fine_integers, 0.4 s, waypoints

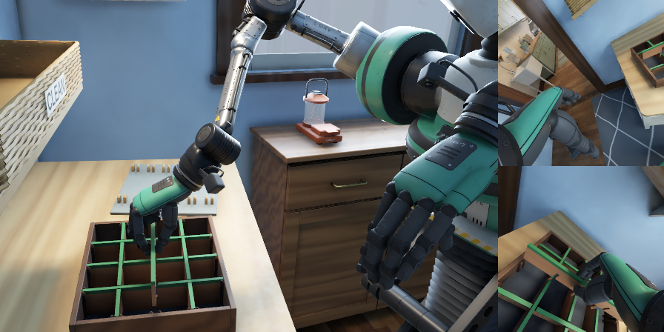R 578 -230 102, 6 -4 -100, 95 -30 7, 1, tips 15 37 124, 23 54 125, 7 53 125, -10 43 56, -22 42 51. L 422 189 292, 0 -1 -100, -100 0 0, 96, tips 15 12 123, 21 -106 124, 4 -106 125, -13 -107 122, -28 -104 102. Camera 800 483 569, -46 -80 -38, -87 49 4
57782,-22966,10168,24769,18196,347,94,1514,3739,12433,2293,5351,12517,739,5314,12534,-1045,4289,5554,-2207,4187,5073,42235,18908,29184,22148,-22149,54,9600,1510,1200,12309,2107,-10570,12422,400,-10625,12528,-1252,-10686,12156,-2814,-10441,10220

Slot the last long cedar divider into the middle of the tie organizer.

57783,-22899,9202,24734,18237,350,0,1675,5280,11829,2133,4540,12202,574,4542,12113,-974,4231,5604,-2167,4183,5075,42252,18866,29253,22215,-22199,-15,9600,1510,1200,12309,2107,-10570,12422,400,-10625,12528,-1252,-10686,12156,-2814,-10441,10220
